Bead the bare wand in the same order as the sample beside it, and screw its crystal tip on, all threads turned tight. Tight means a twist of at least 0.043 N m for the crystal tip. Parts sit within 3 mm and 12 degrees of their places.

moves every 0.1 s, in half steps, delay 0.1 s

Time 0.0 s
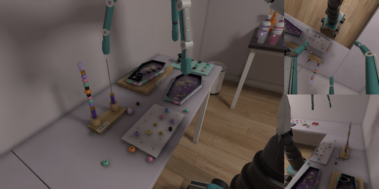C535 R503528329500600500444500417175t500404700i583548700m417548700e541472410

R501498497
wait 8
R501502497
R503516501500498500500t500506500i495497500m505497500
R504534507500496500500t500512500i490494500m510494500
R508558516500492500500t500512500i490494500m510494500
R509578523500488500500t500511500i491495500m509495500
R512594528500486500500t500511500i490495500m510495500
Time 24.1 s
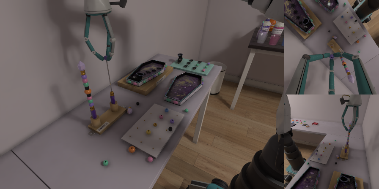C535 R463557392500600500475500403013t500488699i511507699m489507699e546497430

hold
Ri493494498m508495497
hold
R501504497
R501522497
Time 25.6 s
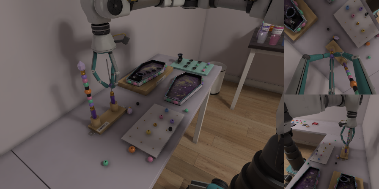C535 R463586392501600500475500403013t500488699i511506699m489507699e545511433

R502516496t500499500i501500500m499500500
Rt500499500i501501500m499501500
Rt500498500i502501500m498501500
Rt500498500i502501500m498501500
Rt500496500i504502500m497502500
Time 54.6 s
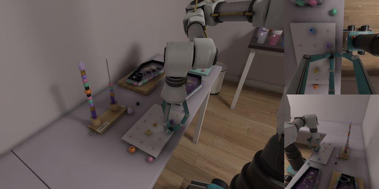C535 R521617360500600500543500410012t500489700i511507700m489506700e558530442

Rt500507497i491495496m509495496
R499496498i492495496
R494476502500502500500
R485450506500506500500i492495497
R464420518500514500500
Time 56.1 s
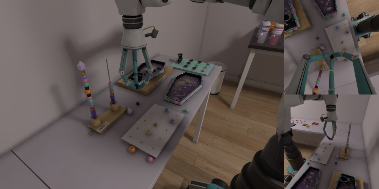C535 R489576378500600500505500400010t500490699i511506699m490506699e556506441

R403394554500534500500e473448468
R404394551500532500500e466454460
R407398551501532502500
R422412541501528502500
R439432532501522502500
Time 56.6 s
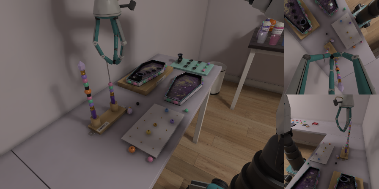C535 R469556388500600500483500401010t500490699i511506699m490506699e550496433

R464456518
hold
R494490502
hold
hold
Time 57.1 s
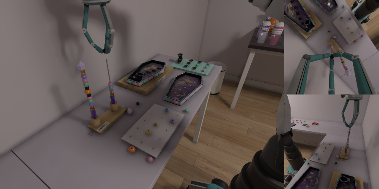C535 R463550392500600500476500403010t500490699i511506699m490506699e546493429

hold
R501500497
R501504497
R501508497
R501512497
R502514499
R502514499e502502503
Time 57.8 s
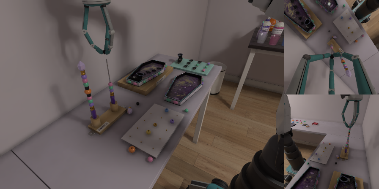C535 R463551392500600500476500403010t500490699i511506699m490506699e546493429

R502514499e501502502
R501512497
R501514497
R501516497t500505498i491495496m508497497
R501514497
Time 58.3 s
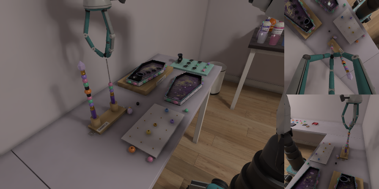C535 R463554392500600500476500403010t500490699i511506699m490506699e546494430

R501514497
R501512497
hold
hold
hold
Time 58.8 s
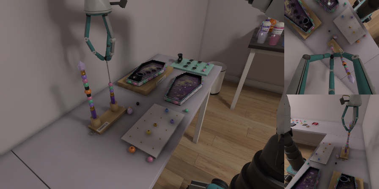C535 R463557393500600500476500403010t500490699i511506699m491506699e546495430

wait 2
R501502497
R502518496
R502540496
R501568497
R501586497
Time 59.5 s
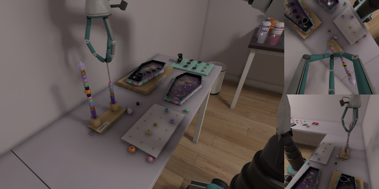C535 R463559392500600500476500403010t500490699i511506699m491506699e546497431

R501594497e497548509
R501592497
R501574497
R501554497t500504499i493497498m506497498
R501532497t500501499i498499499m502499499
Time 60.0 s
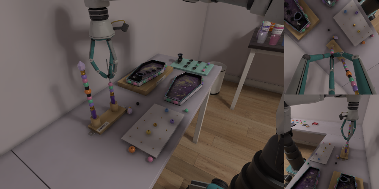C535 R463577392500600500476500403010t500490699i511506699m491506699e546505432

Rt500499500i501500500m499500500
Rt500499500i501500500m499501500
Rt500498500i501501500m498501500
Rt500497500i502501500m498501500
Rt500497500i503502500m498502500
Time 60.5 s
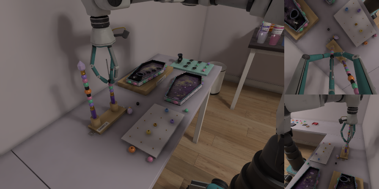C535 R463581392500600500476500403014t500488699i512507699m489507699e546508433

Rt500497500i502501500m497502500
Rt500497500
Rt500498501
Rm499500500
Ri501501500
Rt500499500
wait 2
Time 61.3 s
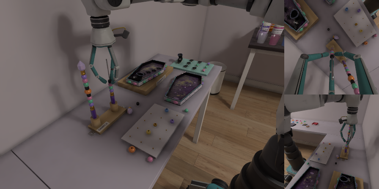C535 R463581392500600500476500403023t500482699i516509699m485509699e546508433

R501470497t500497500i502501500m497501500
R501440497t500494500i505503500m494503500
R501398497e502450492
R501370494500502500500e500436486
R503354493500508500500t500499500e502424482
R505350487500514500500e499424477
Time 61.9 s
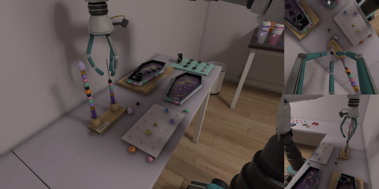C535 R463569393500600500475500403035t500476700i521512699m479512699e546502432

R513366462502526499500e496424469
R523390431502536499500
R535430399502546499500
R545466375502550499500
R551500361502552499500
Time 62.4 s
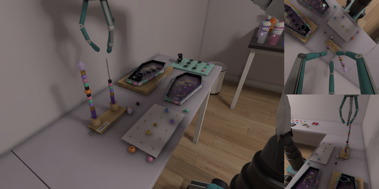C535 R466545385500600501459500409036t500476700i521512699m479512699e546487427

R551524359499552498500e481480469
R551546361499554498500
R551560369499554498500
R548578378500554500500
R543596393500554500500
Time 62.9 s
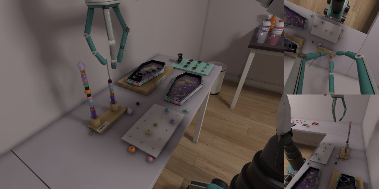C535 R476549358501600501430501429036t500476700i521512699m479512699e542483420

R535616413500554500500e466526472
R528630435500554500500e470536481
R521640452500552500500e470546484
R517646464500552500500e470556489
R515650475500552500500e472564490
